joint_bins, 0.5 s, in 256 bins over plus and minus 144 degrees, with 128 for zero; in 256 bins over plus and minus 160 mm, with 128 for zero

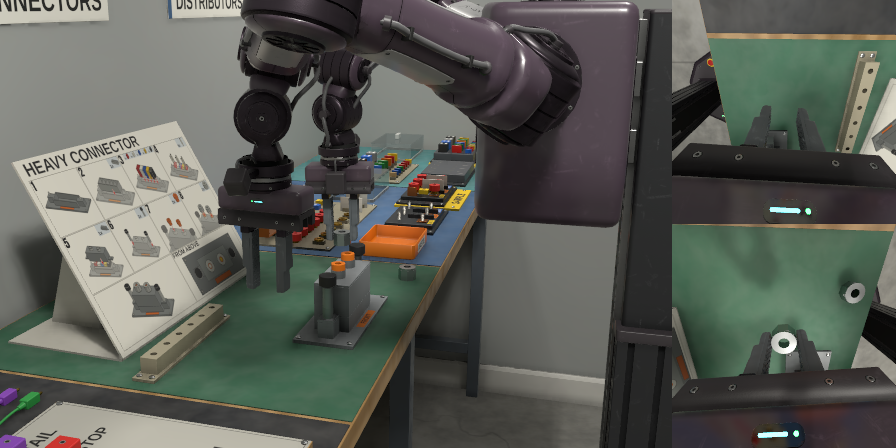R joints 114 43 -119 122 -71 10 -110, 387 -168 88, -4 -1 -100, -99 -10 4, 30. L joints 126 55 -123 130 -75 13 -113, 371 216 132, 0 0 -100, 100 -8 0, 31. Torso joints 739. Base. Camera 11 1108 464, 28 -92 -26, -96 -29 0

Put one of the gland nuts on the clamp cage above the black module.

137 109 133 128 130 140 100 0 128 128 128 128 128 128 128 71 128 128 128 128
